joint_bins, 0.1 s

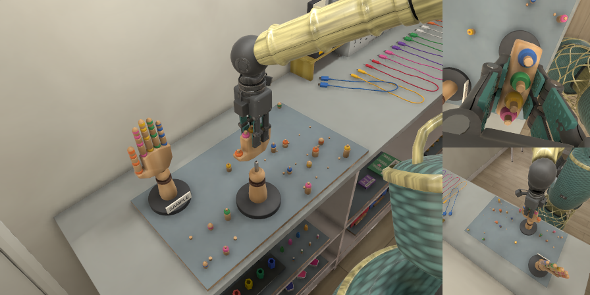R joints 168 10 24 112 -16 -62 -67, 597 -91 265, 0 -1 -100, -99 -12 0, 28. Torso joints 427. Camera 26 308 892, 64 -33 -69, -54 -83 -11

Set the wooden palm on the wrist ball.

129 127 130 129 129 128 130 1 128
